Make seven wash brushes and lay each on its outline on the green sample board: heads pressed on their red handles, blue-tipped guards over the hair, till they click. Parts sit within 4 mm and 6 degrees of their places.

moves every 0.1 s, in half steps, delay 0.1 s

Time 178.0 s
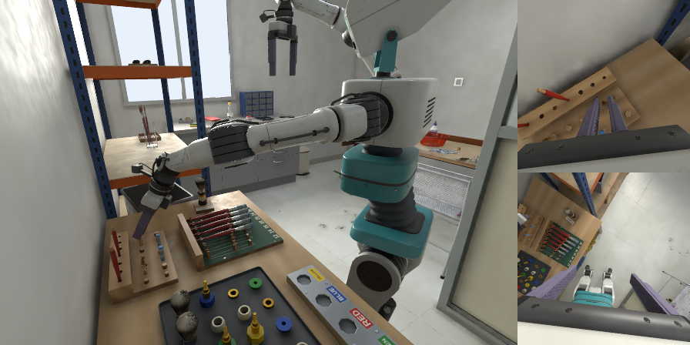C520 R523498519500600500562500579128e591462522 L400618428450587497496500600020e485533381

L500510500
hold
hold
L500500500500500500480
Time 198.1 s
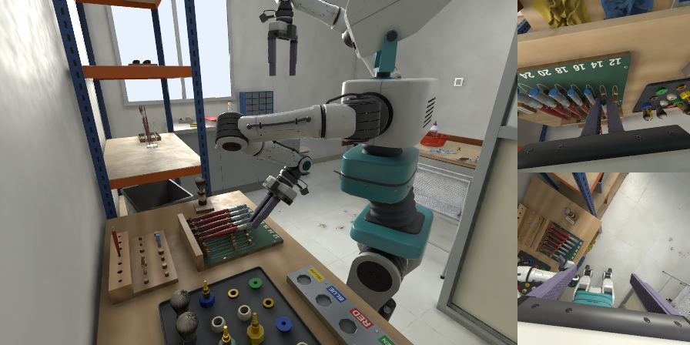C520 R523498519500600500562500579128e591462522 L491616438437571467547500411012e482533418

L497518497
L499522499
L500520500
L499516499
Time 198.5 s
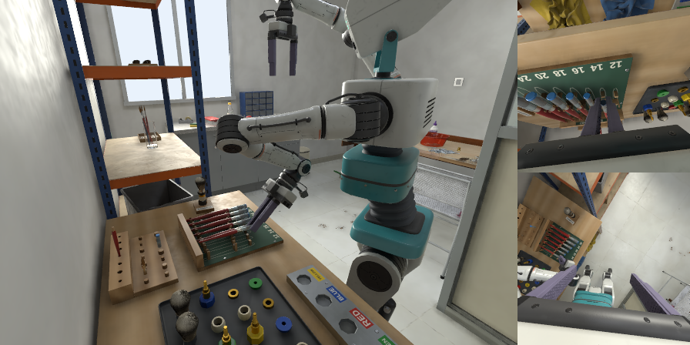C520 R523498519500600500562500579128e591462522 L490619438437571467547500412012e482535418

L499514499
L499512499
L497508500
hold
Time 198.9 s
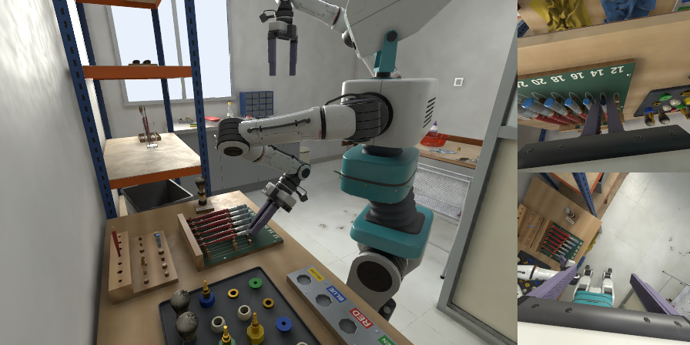C520 R523498519500600500562500579128e591462522 L490622438437571467546500411012e482537419

L500502500
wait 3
L500500500500500500510
L500500500500500500506
hold
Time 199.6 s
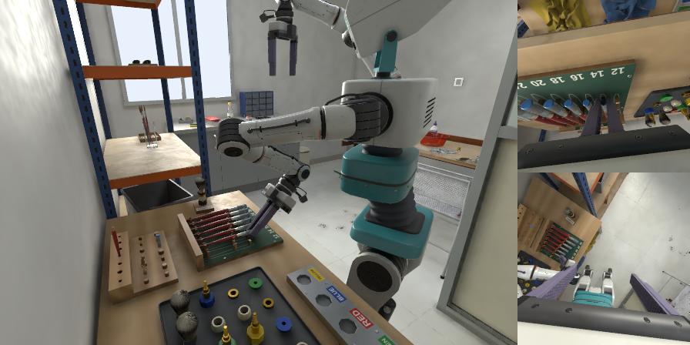C520 R523498519500600500562500579128e591462522 L490623438437571467546500411012e482537419

hold
hold
hold
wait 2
L499482499
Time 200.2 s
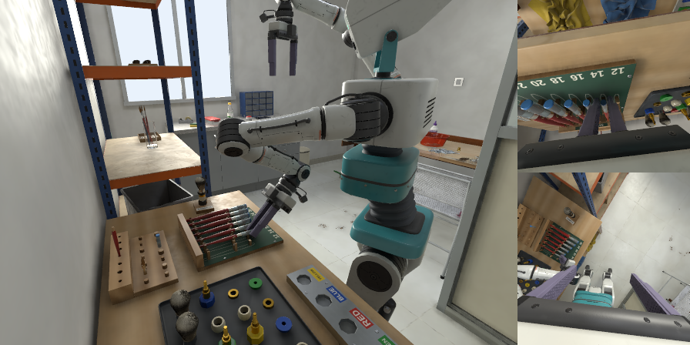C520 R523498519500600500562500579128e591462522 L490623438437571467547500411018e482537419

L493462495500498500500
L478448488506492500500
L461444478511486503500
L446452470517478506500
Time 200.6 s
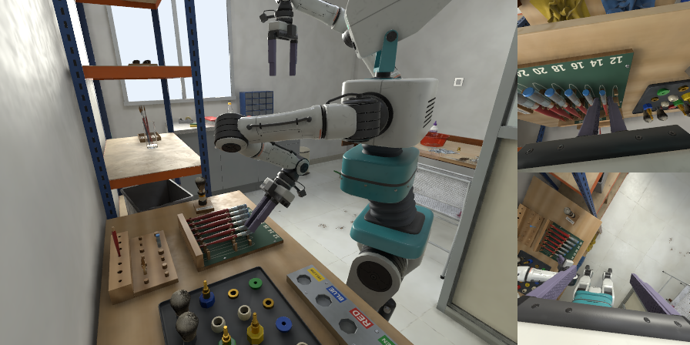C520 R523498519500600500562500579128e591462522 L488616436438571467549502413018e481532414

L438462464519472507500
L439470466522470507500
L445476469522470507500
L452482474522470507500
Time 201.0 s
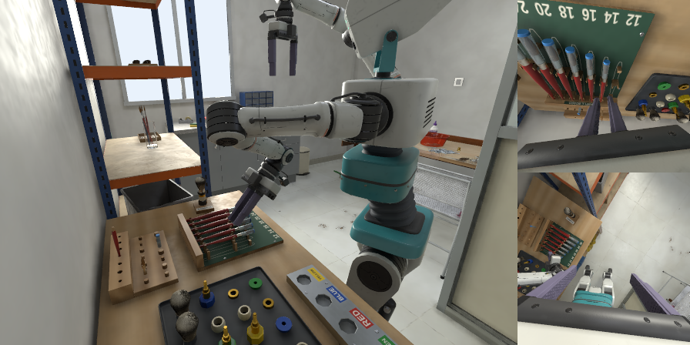C520 R523498519500600500562500579128e591462522 L475607429442574466564516425018e481524394

L457488477522470507500e516490443
L461492478522470507500e515492451
L466492480522470507500
L468494480522470507500
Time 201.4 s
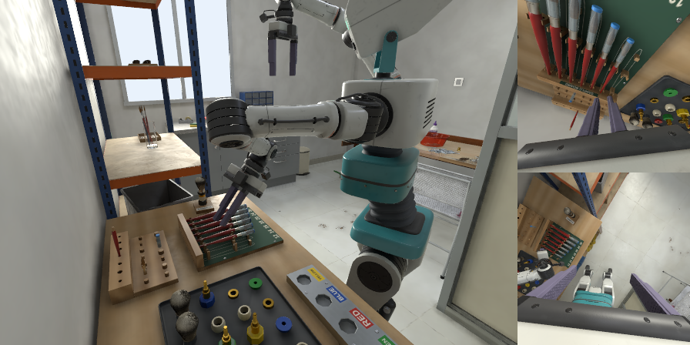C520 R523498519500600500562500579128e591462522 L466604424446577466578530446018e485521380

L470496482522470507500
L470496482524470508500
L471496480522470507500
L473496482522470507500
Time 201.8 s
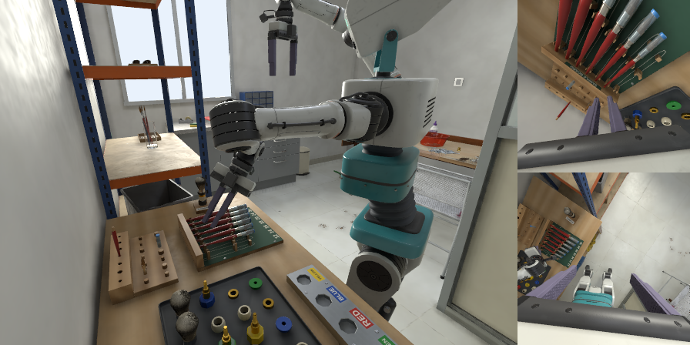C520 R523499519500600500562500579128e591462522 L459603419450580468586542472018e489522371

L471496483522470507500
L473498482522470507500
L474498483522470507500
L474498483522470507500
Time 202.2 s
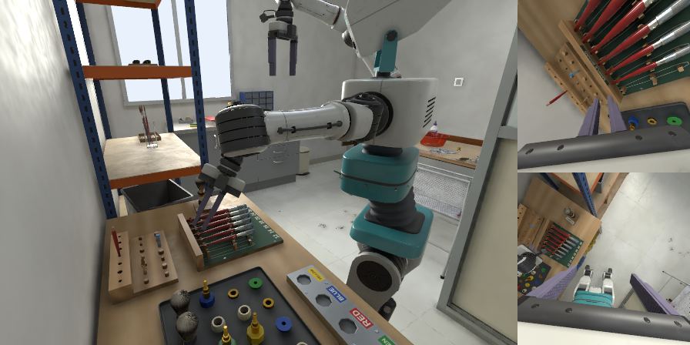C520 R523498519500600500562500579128e591462522 L453602415453583470587549500018e492523364

L471498483524470505500
L473498482524470505500
L473498482522470507500
L473498482522470507500
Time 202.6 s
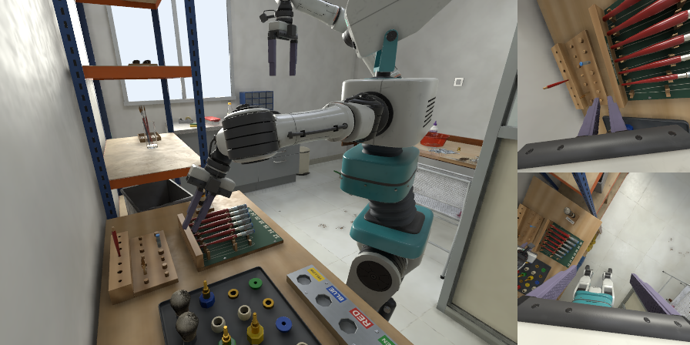C520 R523498519500600500562500579128e591462522 L447601412456586475582550529018e496523359

L472498484522470507500
L473498482522470507500
L473498482522470507500
L473498482524470508500
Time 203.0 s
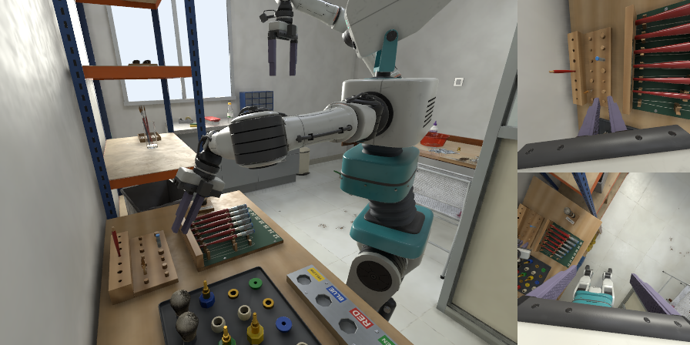C520 R523498519500600500562500579128e591462522 L440601408457588480569546555018e500524355

L471496483524470508500
L472496484522470507500
L473498482522470507500
L473498482522472507500
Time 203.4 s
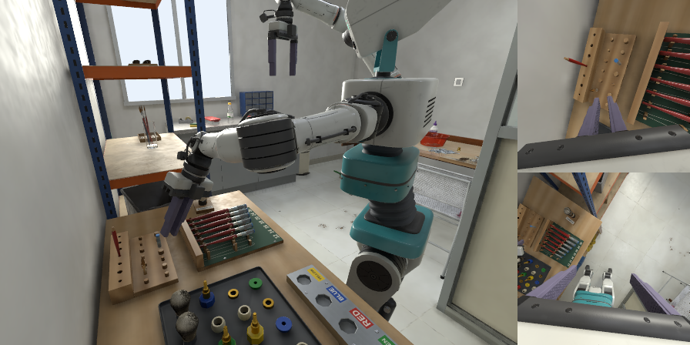C520 R523498519500600500562500579128e591462522 L434600404456589485551538577018e503525351

L473496482522472507500
L472498484524470505500
L472500484524470505500
L471502483522470507500
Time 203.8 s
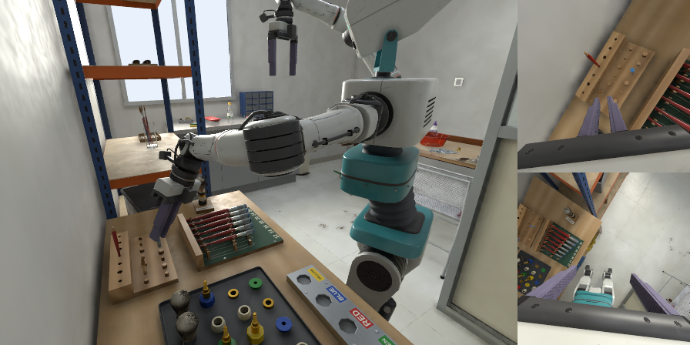C520 R523498519500600500562500579128e591462522 L428600400455589491531525592018e505525349

L471506483522470507500
L471510486522470507500
L471514489521472505500
L475518493515478505500
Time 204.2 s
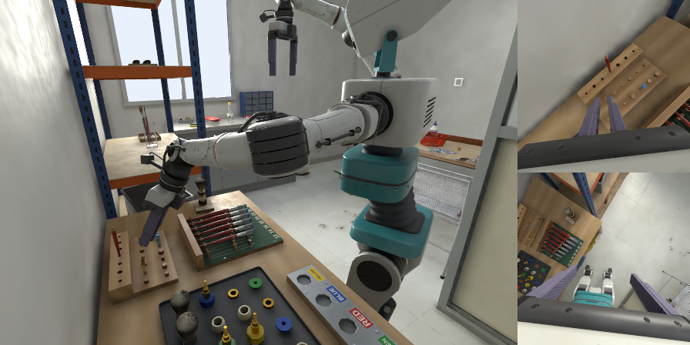C520 R523498519500600500562500579128e591462522 L422601396452588496507509599018e506525348

L482520498510486505500
L492512500506494503500
L497504500
hold
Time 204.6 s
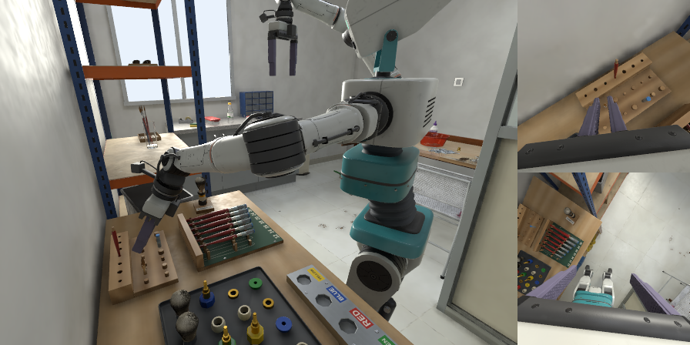C520 R522498519500600500562500579128e591462522 L418605396450587498495500600018e505525349

hold
hold
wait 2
L500516500
L500536500
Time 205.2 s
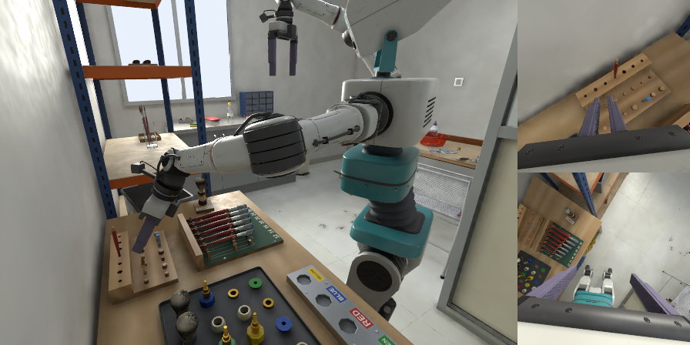C520 R523498519500600500562500579128e591462522 L418605396450586498496500600018e505525349

L500552500
L500558500
L500552500
L500540500
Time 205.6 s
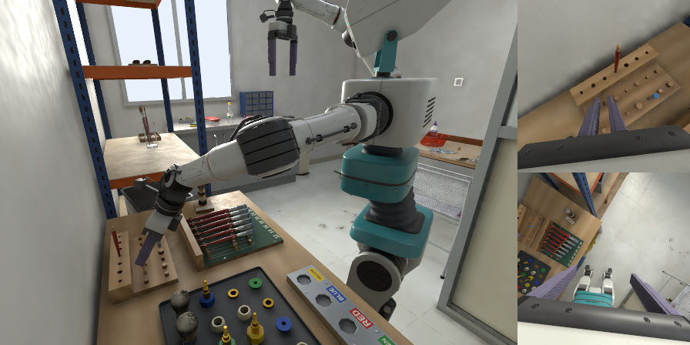C520 R523498519500600500562500579128e591462522 L418617395450587498495500600018e503526351

L501524499
L501510501
hold
hold
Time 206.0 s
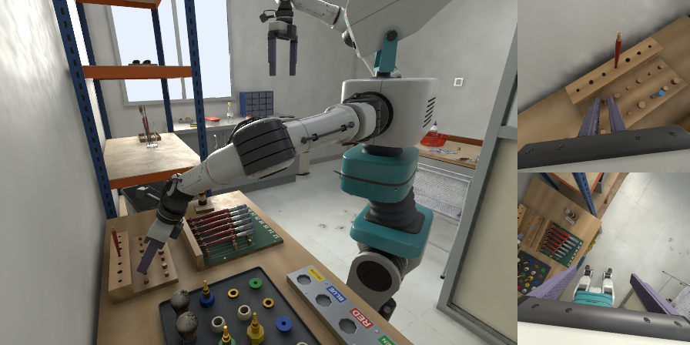C520 R523498519500600500562500579128e591462522 L418621396450587498496500600018e501527353

L499498499500500500482
hold
L500500500
hold
hold
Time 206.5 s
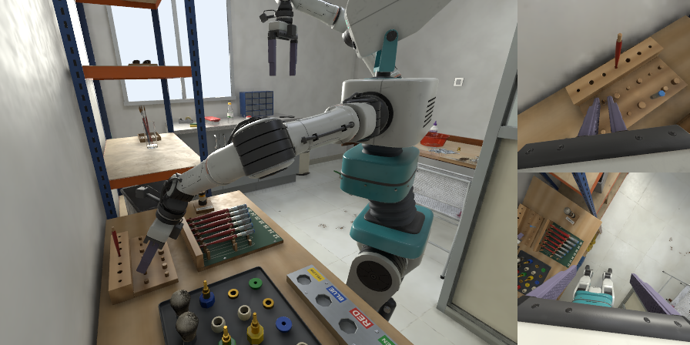C520 R523498519500600500562500579128e591462522 L418621395450587498495500600018e501527353

hold
hold
hold
L500486500
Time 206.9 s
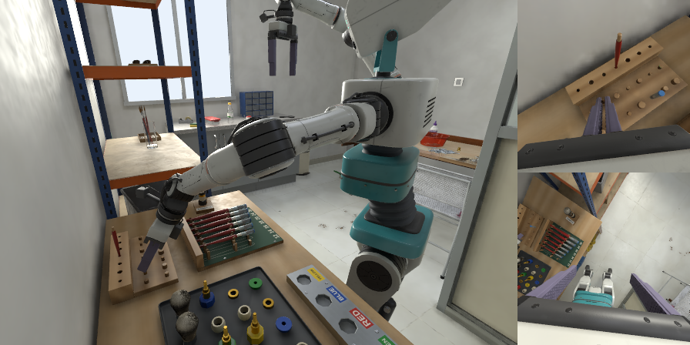C520 R523498519500600500562500579128e591462522 L418621396450587498496500600007e501527353

L500468500
L500446500
L500428500
L494418505
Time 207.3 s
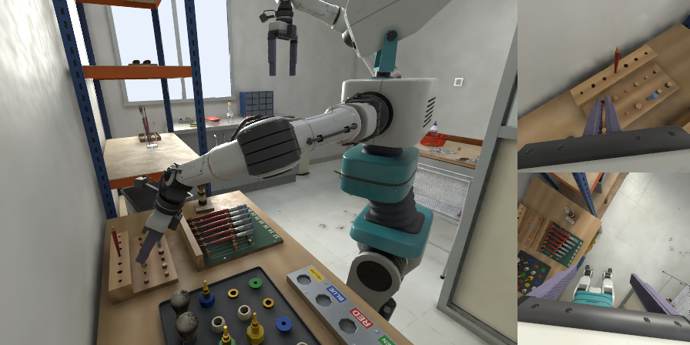C520 R523498519500600500562500579128e591462522 L418612396450586498496500600007e503526351

L487416515
L474422531500502500500
L462430545
L455440549500502500500
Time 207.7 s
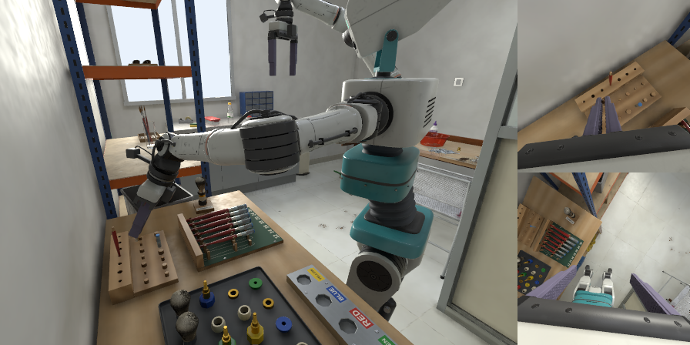C520 R523498519500600500562500579128e591462522 L414594400450587499497500600007e504525351

L450448543500504500500
L445464523
L442480501
L452494489e482492527
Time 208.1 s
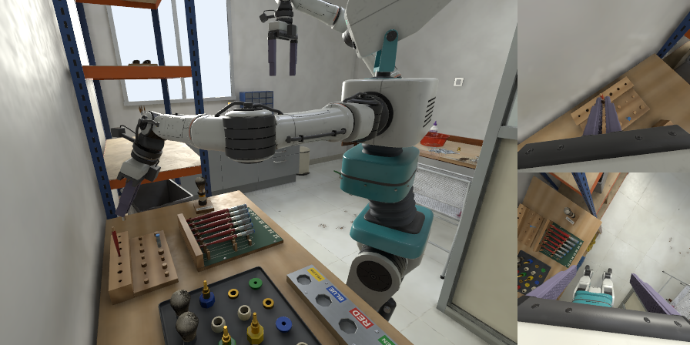C520 R523498519500600500562500579128e591462522 L402585407451587499498500600007e495523360

L467500487e491492517
L483500491
hold
hold
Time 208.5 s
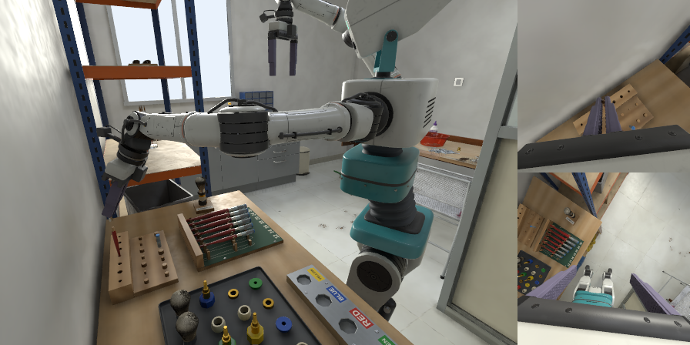C520 R523498519500600500562500579128e591462522 L396584405450587500498500600007e493522364

hold
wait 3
L500510500
L500520500
L500520500
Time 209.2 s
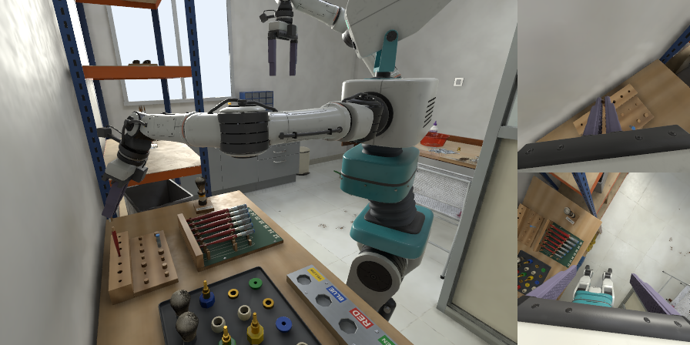C520 R523498519500600500562500579128e591462522 L396585405450587499498500600007e493522364

L500516500500502500500
L500514500
L500514500
L500514500
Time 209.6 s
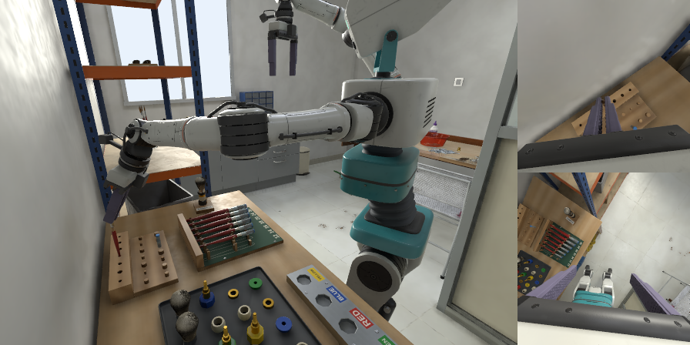C520 R523498519500600500562500579128e591462522 L396589405450587500499500600007e493523364

L501514499499500499500
L501512499
hold
hold
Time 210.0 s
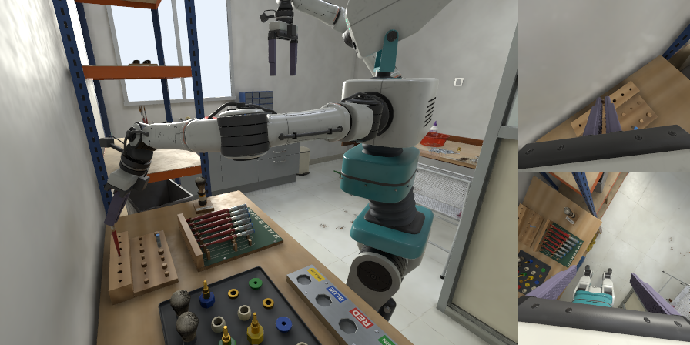C520 R523498519500600500562500579128e591462522 L396591405450587500499500600007e492523364

hold
L502516496500500497500
L502526496500498494500
L503530494
L503532494499500493500
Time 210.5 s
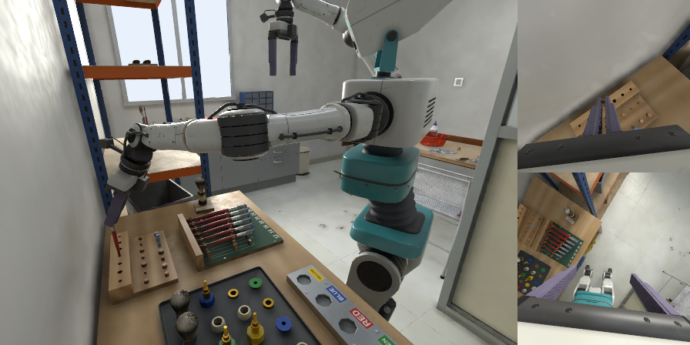C520 R523498519500600500562500579128e591462522 L396592405450587500499500600007e492524365

L503528494
hold
hold
L504518496499500496500
L503508497499500499500
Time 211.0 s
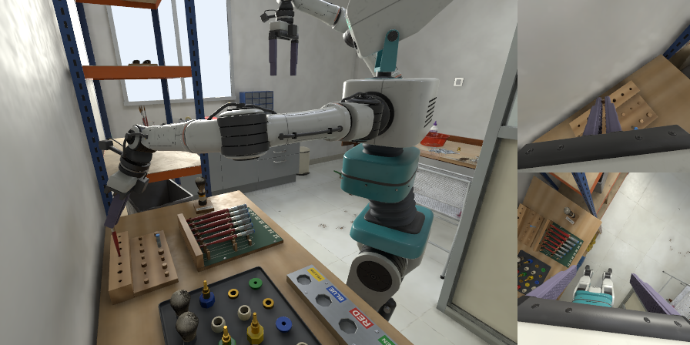C520 R523498519500600500562500579128e591462522 L396592405451587500499499600008e492524365

L500504500500500500500
L500500500500500500510
L500500500500500500509
hold
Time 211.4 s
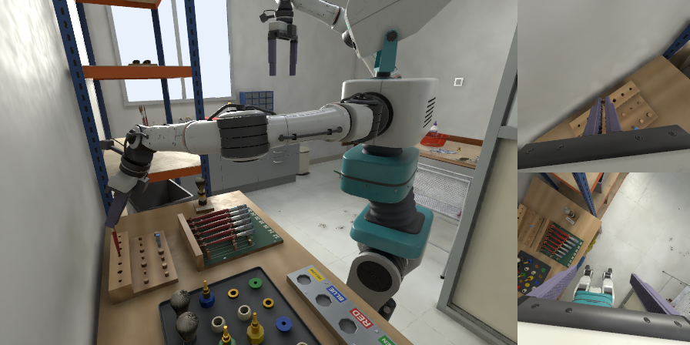C520 R523498519500600500562500579128e591462522 L396592405450587500499500600008e492524364

hold
hold
hold
hold
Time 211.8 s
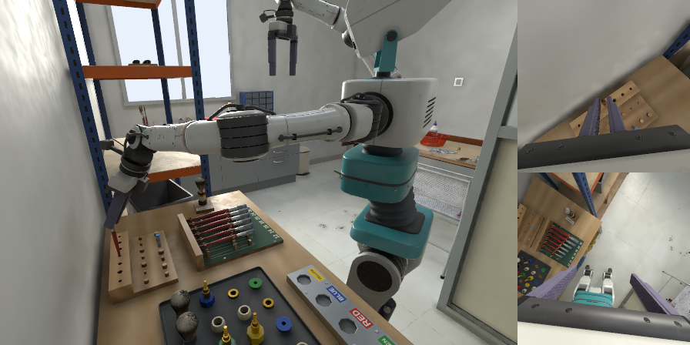C520 R523498519500600500562500579128e591462522 L396592405450587500499500600017e492524364

hold
hold
L517500501
L540500502
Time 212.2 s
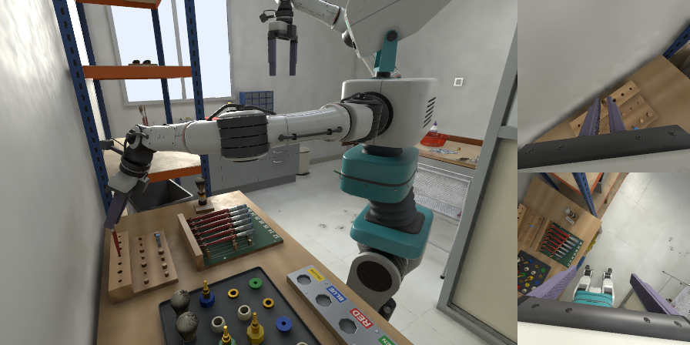C520 R523498519500600500562500579128e591462522 L397592405450587500499500600017e492524364

L563502507498500504500
L577508522500498508500
L563520551499496517500
L540532577499496525500
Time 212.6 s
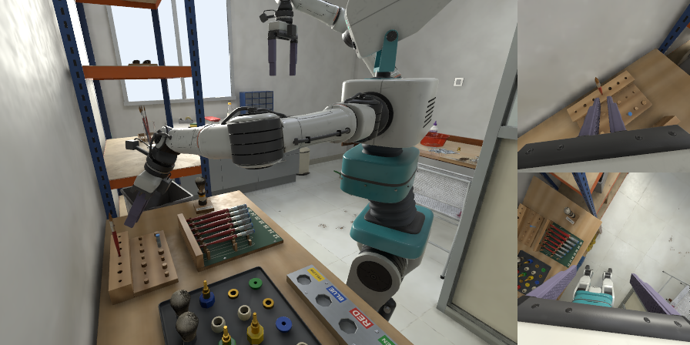C520 R523498519500600500562500579128e591462522 L411593409446584499498500600017e498525357

L523544585499498528500
L513548571500498524500e467512547
L506544543501498516500
L502536517501498507500
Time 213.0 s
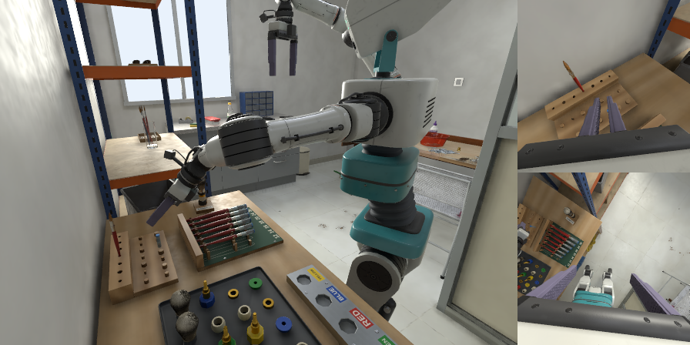C520 R523498519500600500562500579128e591462522 L415603425431572497496501600017e493527363

L501524501
hold
hold
hold
hold
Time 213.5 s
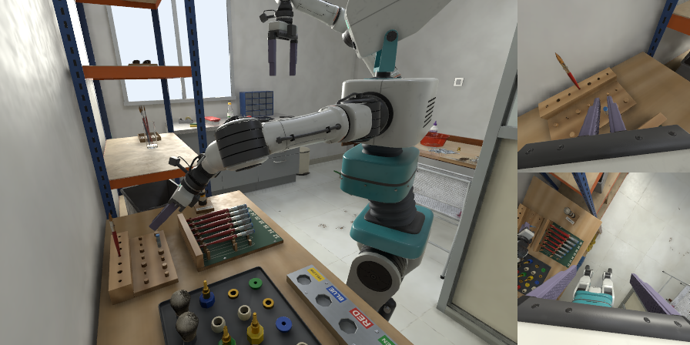C520 R523498519500600500562500579128e591462522 L416607426430571496495500600017e492529366

L497510500
L497524500
L500536500
L500542500
